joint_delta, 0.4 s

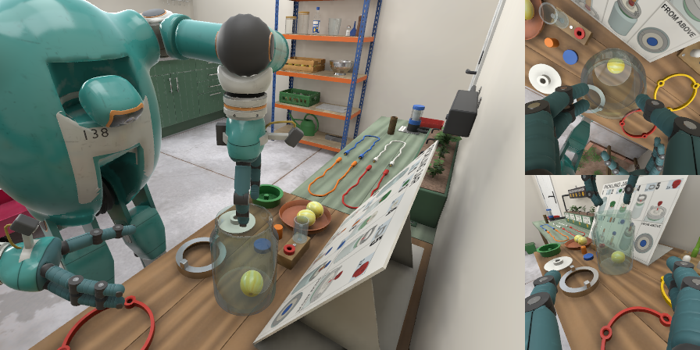R joints -3 59 -27 125 127 -8 4, 366 -157 886, 63 75 -18, 77 -64 0, 126, tips 0 -75 146, 12 74 147, -12 74 147. L joints 90 26 -64 74 -97 96 7, 501 -3 963, 0 0 -100, 52 -85 0, 57, tips 0 38 146, 12 -37 146, -12 -37 147. Torso joints 483. Base. Camera 740 -313 1221, -49 74 -47, 83 56 2

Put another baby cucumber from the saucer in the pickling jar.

Rt500500500i500500500m500500500 L462629523597519514560502t500501500i500499500m500499500 B500500500
